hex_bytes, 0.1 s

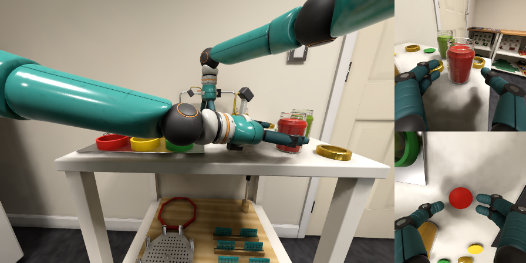R 44 99 526, -1 100 0, -16 0 99, 56, tips 0 -37 135, 12 36 136, -12 36 136. L 192 82 298, 93 16 33, 34 1 -94, 78, tips 0 48 145, 12 -47 147, -12 -47 147. Base. Camera 927, 0 25 97, 100 0 0

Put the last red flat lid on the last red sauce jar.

7FE80C84A8008008008E68008008008008008008008008008067FA86E800800800608800800800800800800800800800800800800
